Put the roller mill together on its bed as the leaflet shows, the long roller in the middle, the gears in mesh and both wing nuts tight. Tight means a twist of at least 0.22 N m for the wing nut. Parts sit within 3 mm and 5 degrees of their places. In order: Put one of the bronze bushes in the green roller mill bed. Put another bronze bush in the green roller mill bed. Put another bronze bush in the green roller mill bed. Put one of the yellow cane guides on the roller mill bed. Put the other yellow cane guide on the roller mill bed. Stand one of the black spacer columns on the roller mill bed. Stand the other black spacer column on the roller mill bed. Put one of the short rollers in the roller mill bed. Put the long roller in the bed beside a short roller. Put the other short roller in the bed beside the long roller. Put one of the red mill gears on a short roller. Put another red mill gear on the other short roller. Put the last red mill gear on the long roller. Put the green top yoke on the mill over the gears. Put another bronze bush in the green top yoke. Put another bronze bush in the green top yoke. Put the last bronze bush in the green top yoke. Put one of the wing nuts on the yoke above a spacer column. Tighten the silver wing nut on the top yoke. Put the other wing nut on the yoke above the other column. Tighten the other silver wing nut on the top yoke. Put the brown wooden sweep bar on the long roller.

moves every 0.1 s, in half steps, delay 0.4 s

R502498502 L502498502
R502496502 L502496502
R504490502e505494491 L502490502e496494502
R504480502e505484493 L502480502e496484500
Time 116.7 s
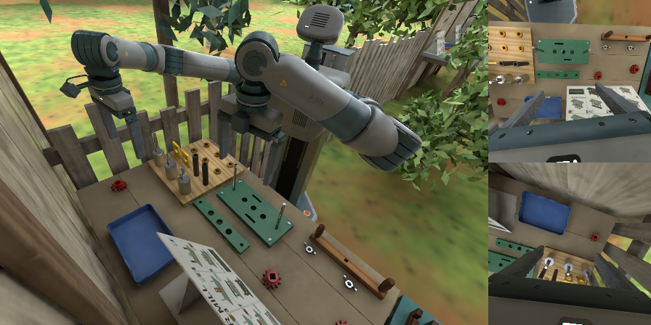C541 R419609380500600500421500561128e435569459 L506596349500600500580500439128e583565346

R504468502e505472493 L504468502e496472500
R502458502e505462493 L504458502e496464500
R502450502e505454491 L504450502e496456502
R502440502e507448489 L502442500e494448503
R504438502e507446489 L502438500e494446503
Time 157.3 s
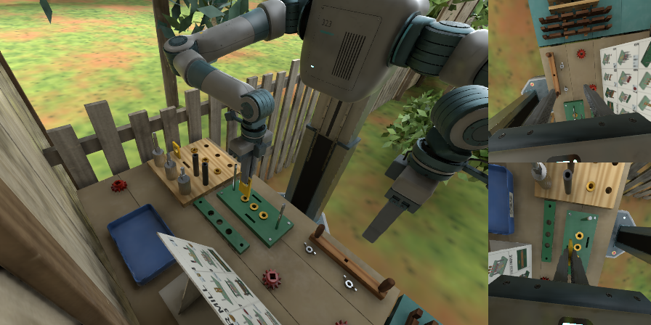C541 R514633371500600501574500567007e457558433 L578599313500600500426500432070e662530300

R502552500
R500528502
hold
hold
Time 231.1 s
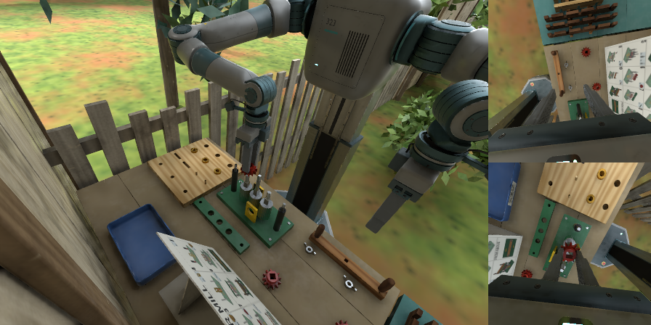C541 R513629386500600500554500584031e456553448 L582599319500600500426500433070e666530305

hold
hold
R500496504
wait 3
R500504504500502500500
R500510504500504500500
R502516504
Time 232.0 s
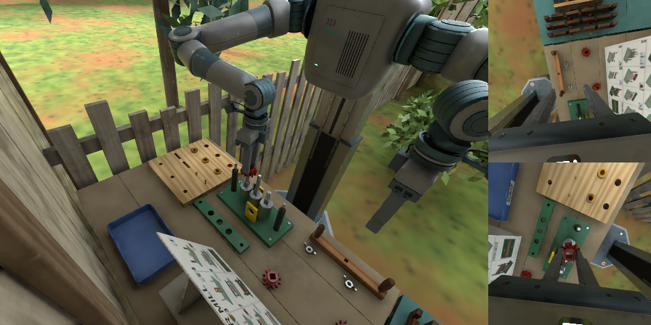C541 R513629386500600500554500584031e456553448 L582599319500600500426500433070e666530305

R502520504
R502522502
R500522502
R500522502
R500522504
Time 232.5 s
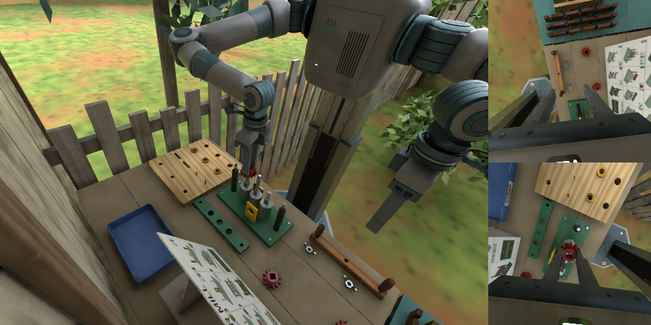C541 R513631386500600500555500583031e456555449 L582599319500600500426500433070e666530305

R500524504
R500526504
R502528504
R502530502
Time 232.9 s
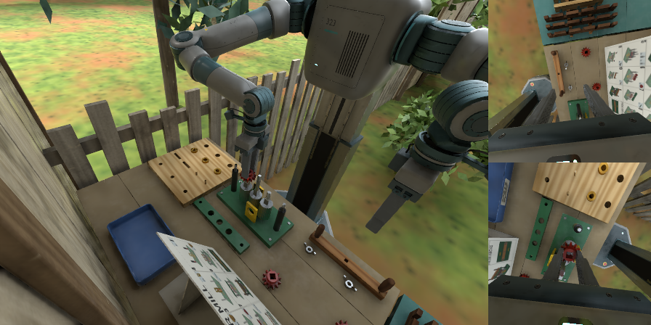C541 R513636386500600500556500583031e457557449 L582599319500600500426500433070e666530305

R502530502
R502528504
R500516504
R500506504
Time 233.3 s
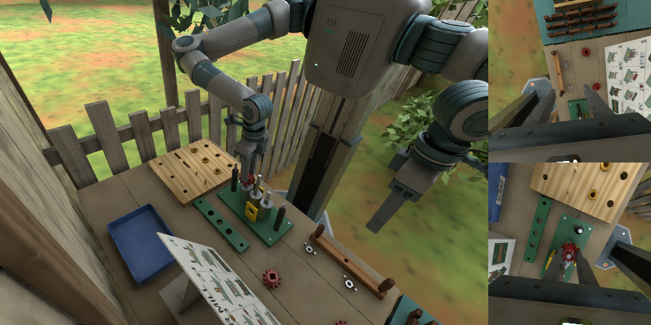C541 R513641386500600500555500583031e458561449 L582599319500600500426500433070e666530305

hold
hold
hold
R502498504500500500514
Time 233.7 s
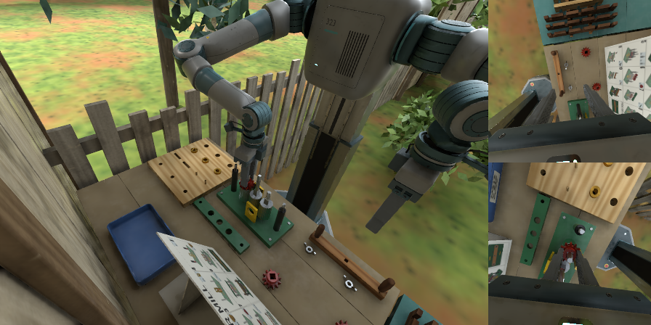C541 R513646386500600500555500583031e458563450 L582599319500600500426500433070e666530305

hold
hold
R500498502
R500484502 L499510492500500500485
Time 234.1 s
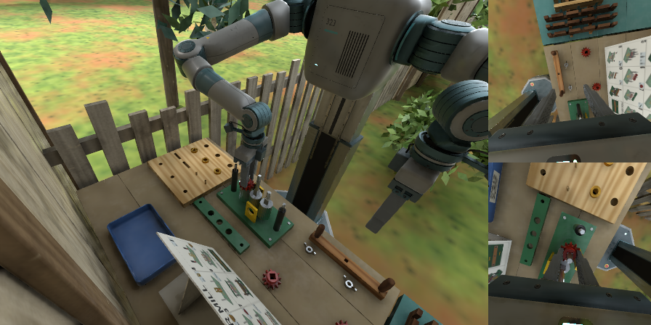C541 R513646386500600500555500583031e458563450 L582599319500600500426500433070e666530305

R500458502 L497528473500502500500
R493428509 L496552451500504500500
R483408520500502500500 L496572431498506500500
R467410542500504500500 L496586419498508500500
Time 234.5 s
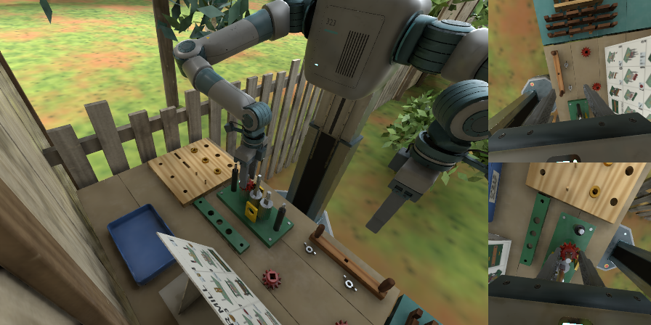C541 R513646386500600500555500583045e458563450 L582599319500600500426500433068e666530305

R445428570500506500500e455448575 L494590413498508502500
R431444588500508500500e452452599 L494592413498508502500
R424452598500510500500 L492594416498508502500
R424454598500510500500 L493596423496508500500
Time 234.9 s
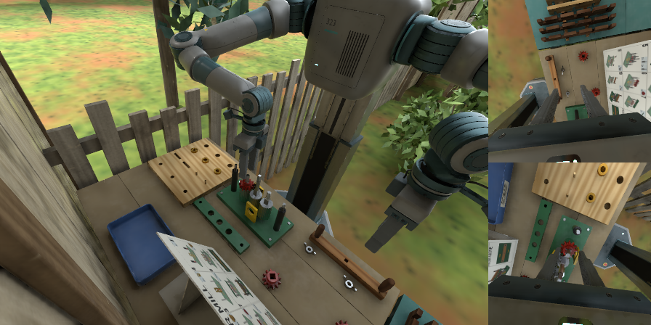C541 R510631389500600500556500583045e454554453 L581611307500600501424501435055e665534305

R422454597502508500500 L496600433496506500500
R422454597502508500500 L496602447498506502500e461534493
R424454598502508500500 L497602459
R424454598502510500500 L497600473
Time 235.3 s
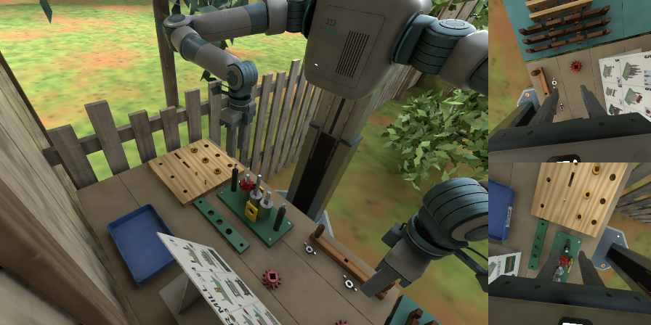C541 R499623403500600499560501580045e447548467 L580626293500600501421501439055e663538304

R424454598502510500500e501458629 L499598488
R424454598500508500500 L500588496
R422454597500508500500 L500572500
R422454597502508500500 L500550502
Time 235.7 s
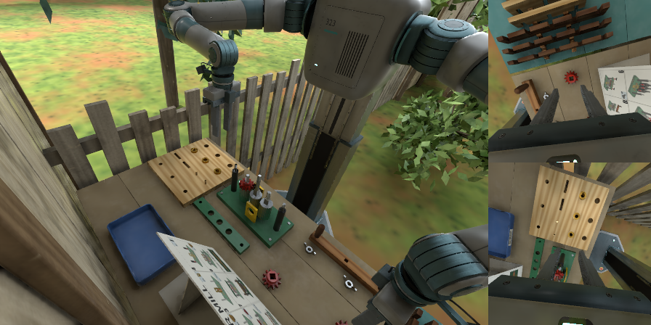C541 R483614423500600499565501576045e443540497 L579648283500600501419501441055e655547303

R424454596502510500500
R424454594502510500500 L500506502
R424456594500510500500
R436468583
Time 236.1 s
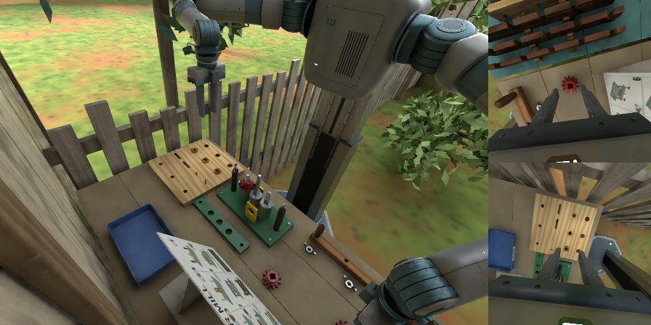C541 R469605440500600499569501572045e446533522 L579662282500600501419501441055e651553304

R454490561500504500500
R474504535502502500500
L500500500
hold
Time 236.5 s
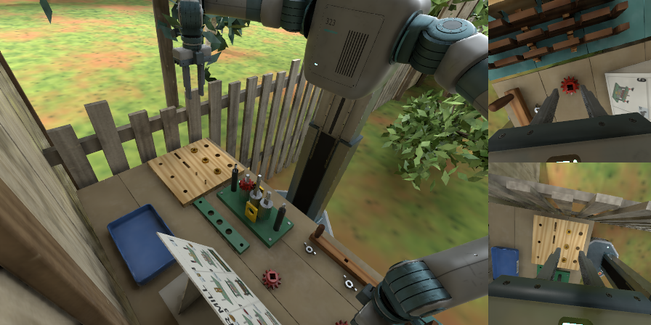C541 R456598456500600499573501568045e453530542 L579663282500600500419500441055e650554304

hold
hold
hold
hold
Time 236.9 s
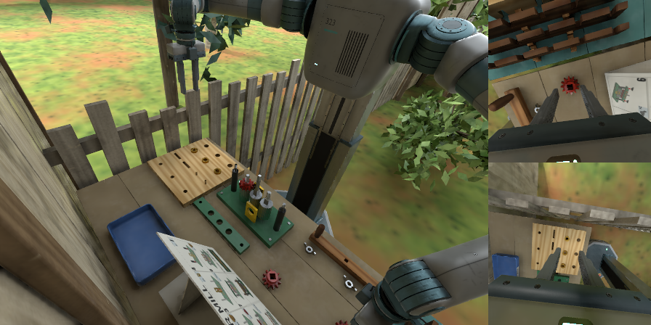C541 R452599461500600499573500568045e455530546 L579663282500600500419500441055e650554304

hold
R502500500
hold
hold
